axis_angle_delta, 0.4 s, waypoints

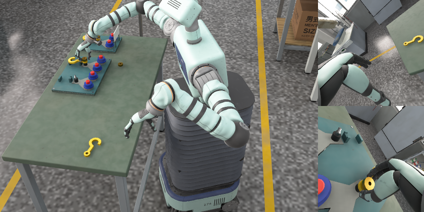R 571 -444 864, -1 0 -100, 100 1 -1, 32, tips 12 17 104, 17 61 105, 3 61 105. L 392 427 1088, 0 0 -100, -100 0 0, 81, tips 13 10 103, 18 -89 104, 3 -89 105. Base. Camera 508 1342 2022, -15 -73 -66, -98 22 -2

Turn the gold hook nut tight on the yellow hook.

right position: 0.1 -0.2 0.1; rotation: 0.01 -0.01 1.00 43.5; gripper: 0.9; thumb: 0.1 0.8 0.0; index: 0.0 -0.5 0.0; middle: 0.1 -0.8 0.0
left position: 0.0 0.0 0.0
base: 0.0 0.0 0.0
